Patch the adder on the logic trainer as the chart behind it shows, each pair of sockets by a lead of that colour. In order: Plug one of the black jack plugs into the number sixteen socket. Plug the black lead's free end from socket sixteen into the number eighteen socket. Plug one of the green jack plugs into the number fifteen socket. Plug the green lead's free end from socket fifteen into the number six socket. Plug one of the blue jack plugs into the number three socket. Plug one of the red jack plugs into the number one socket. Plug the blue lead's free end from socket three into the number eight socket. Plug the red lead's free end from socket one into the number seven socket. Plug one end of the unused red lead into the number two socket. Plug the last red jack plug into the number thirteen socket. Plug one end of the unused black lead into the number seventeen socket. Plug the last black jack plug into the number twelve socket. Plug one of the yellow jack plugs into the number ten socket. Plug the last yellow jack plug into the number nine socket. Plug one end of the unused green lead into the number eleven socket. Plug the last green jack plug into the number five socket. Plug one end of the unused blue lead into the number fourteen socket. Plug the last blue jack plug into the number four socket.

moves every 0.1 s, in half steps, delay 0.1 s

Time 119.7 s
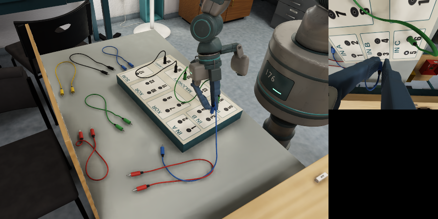C543 R540636398517593468596492527010e562487427

hold
hold
hold
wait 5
R502498499
hold
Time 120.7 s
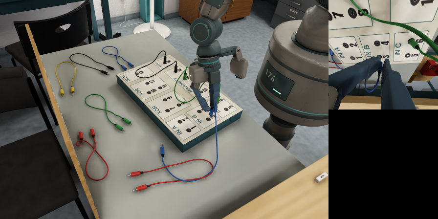C543 R540638398516593468596492526010e561488427

hold
hold
R500498500
R498500501
R498502501
R496504501500500502500
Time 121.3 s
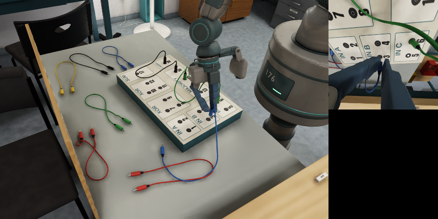C543 R540638398517593468596492526010e561488427

hold
R498502500
R500504500
R502506500
R502508500
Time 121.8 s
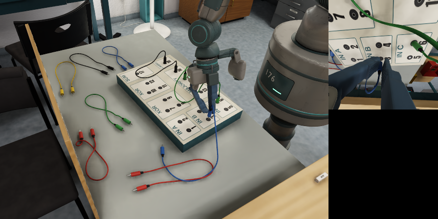C543 R539640398516593468596493526010e560489427

R502510500
R502512500
R502512500
R502514500
R502516500
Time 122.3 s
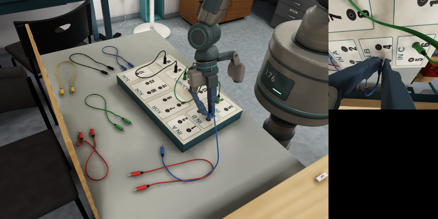C543 R539642398516593468596493526010e558491427

R502518500
R504520501
R504518501
hold
hold
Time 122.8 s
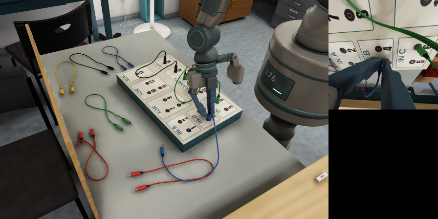C543 R539644398516593467596493527010e557493427

R504504501
R504496501
R504494501
hold
hold
hold
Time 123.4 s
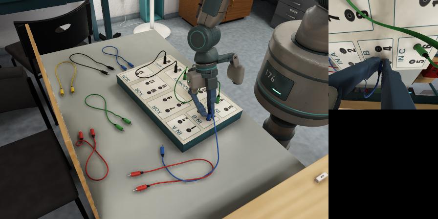C543 R539644398515594468596493526010e557492426

hold
R504496501500500500510
R506498501500500500509
R506496501
R503488503
R498468510
R492444515
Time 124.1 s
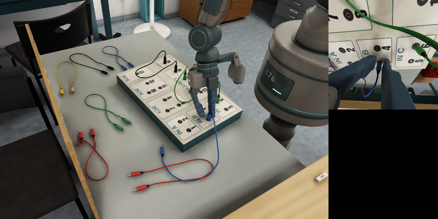C543 R539643398515594468596493526019e558492427

R485412511503494505500
R476392498509488513500
R457400468517480523500
R437426439524474532500
R420460415528468535500
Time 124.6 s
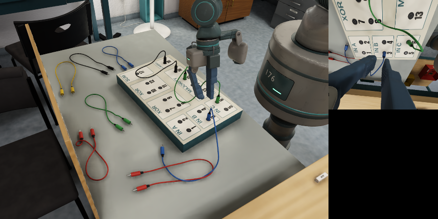C543 R534623398510596474594499533019e572477428

R413480407529468534500
R410494406531468531500
R410496407533468531500
R411496406535468530500
R410496407536468529500
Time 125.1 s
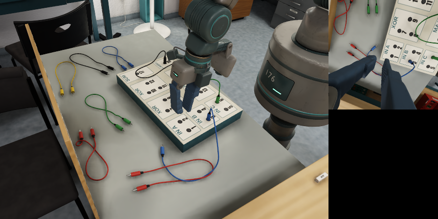C543 R513617376487599500580511559019e575482410

R411500406538468526500
R414506410538470524500
R429518427532476519500
R449528449526482515500
R473532478515490509500
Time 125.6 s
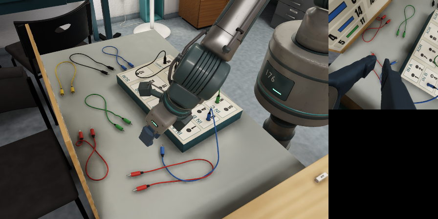C543 R492618353465591523561503579019e571501389

R491528494
R499514506
hold
hold
hold
